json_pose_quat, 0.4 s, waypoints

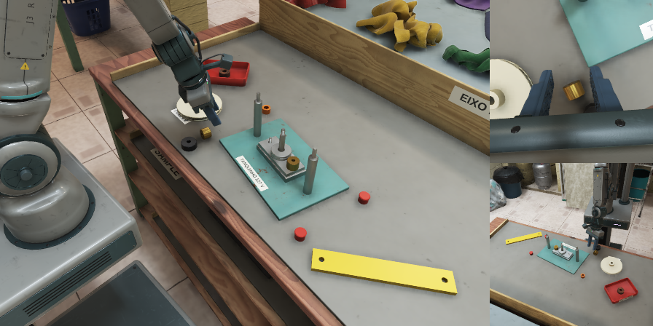R 489 7 93, 36 -9 -93, -58 -80 -15, 40. Base. Camera 15 -579 661, 50 51 -70, 71 -70 0
{"arm": {"position": [0.489, 0.007, 0.093], "rotation": [0.017, -0.930, 0.315, -0.188], "gripper": 0.040}, "base": [0.000, 0.000, 0.000]}

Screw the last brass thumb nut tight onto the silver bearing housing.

{"arm": {"position": [0.467, 0.034, 0.065], "rotation": [-0.035, -0.947, 0.118, -0.298]}}
